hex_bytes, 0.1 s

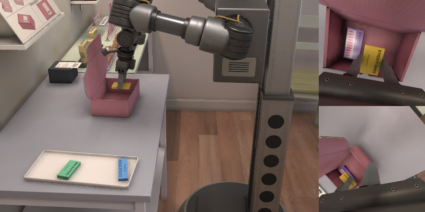R -146 648 1813, -25 96 -14, 56 26 79, 0. L -171 698 1641, -17 99 3, 14 0 99, 49. Base. Camera 798, -1 44 90, 100 2 0

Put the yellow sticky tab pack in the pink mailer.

800800800800800800FFF7DD7F78EA80080080092B800800800
